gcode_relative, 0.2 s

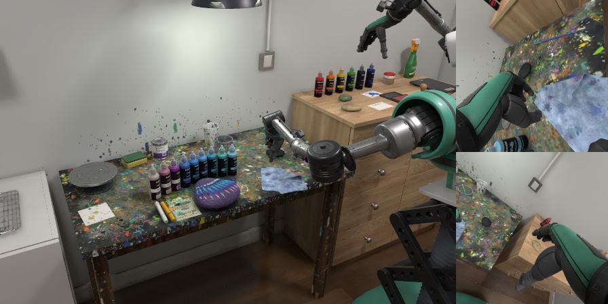R 426 62 492, 0 0 -100, 100 0 0, 96, tips 15 -12 123, 21 106 124, 4 106 125, -13 107 122, -28 104 102. L 537 387 93, 13 14 -98, -63 78 3, 21, tips 15 -22 124, 15 -72 125, 6 -43 74, -10 -40 66, -22 -39 60. Camera -598 1181 812, 79 -41 -45, -46 -89 0

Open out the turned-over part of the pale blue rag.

T2 G91 G1 X-21.4 Y-8.8 Z-11.1 A-5.0 B4.1 C-3.7 S20.6
